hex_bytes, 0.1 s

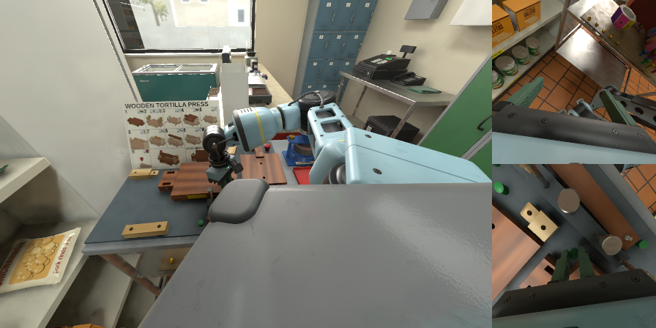R -66 468 411, 14 99 -8, -48 0 -88, 17. L -162 630 -242, -20 67 71, 88 -20 43, 110. Base. Head -66 40. Camera 1347, 0 64 77, 100 0 0

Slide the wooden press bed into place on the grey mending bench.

8057EF86F7E27FF8ADFFF800800800800800800000800800800800800
